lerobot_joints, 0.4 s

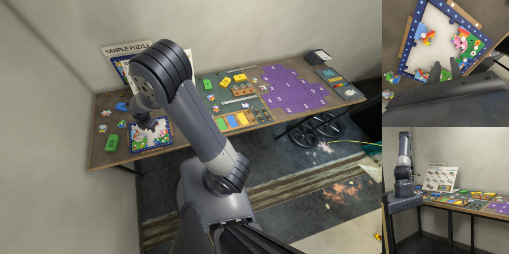R joints -46 45 91 -1 44 82, 385 323 72, 0 -1 -100, -57 -82 1, 26. Torso joints 524. Base. Camera 24 145 732, 46 -7 -88, -15 -99 0
{"j1.pos": -46.1, "j2.pos": 44.6, "j3.pos": 90.8, "j4.pos": -1.0, "j5.pos": 44.3, "j6.pos": 81.9, "grip.pos": 23, "t1.pos": 523.7, "forward.pos": 0.0, "left.pos": 0.0, "turn_left.pos": 0.0}

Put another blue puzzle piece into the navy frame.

{"j1.pos": -37.8, "j2.pos": 37.5, "j3.pos": 106.0, "j4.pos": -1.5, "j5.pos": 36.4, "j6.pos": 40.4, "grip.pos": 23, "t1.pos": 523.7, "forward.pos": 0.0, "left.pos": 0.0, "turn_left.pos": 0.0}
